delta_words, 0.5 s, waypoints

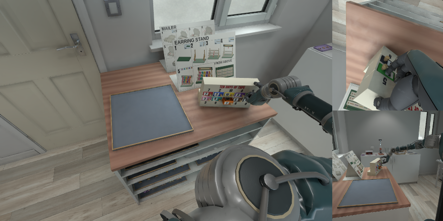R 437 479 569, 4 26 97, -1 97 -26, 37, tips 16 11 125, 15 81 126, 6 43 75, -10 40 66, -21 39 60. Base. Head -50 48. Camera 1429, 0 74 67, 100 0 0

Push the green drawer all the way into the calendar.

R right 2 up 9 near 3 tipnear 7 close 13t503515499i500505500m500500500r499500500l500500500 B500500500
